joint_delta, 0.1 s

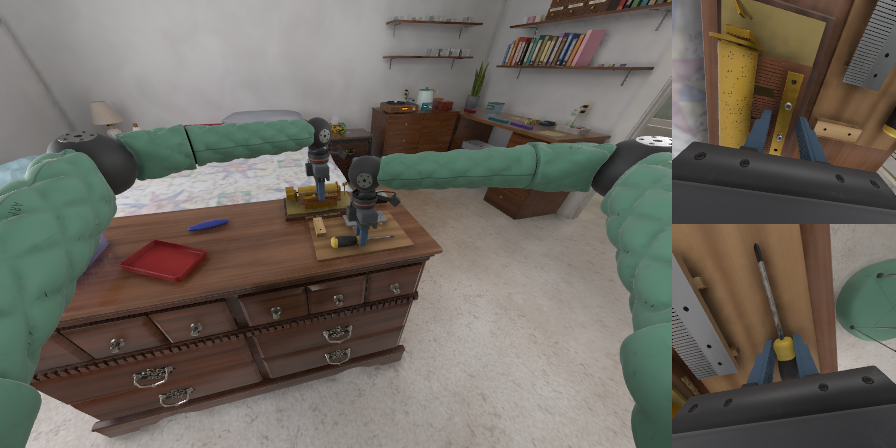R joints 101 45 -102 118 94 -82 -24, 662 -137 26, 0 0 -100, -99 -12 0, 26. L joints 99 21 -97 83 98 -87 -20, 860 -24 78, 0 0 -100, -99 -14 0, 36. Torso joints 449. Base. Head -6 35. Camera 144 -10 461, 81 -8 -58, -10 -100 0

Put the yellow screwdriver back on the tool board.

R502499497500500502501474 L499500500500499501500500 B500500500
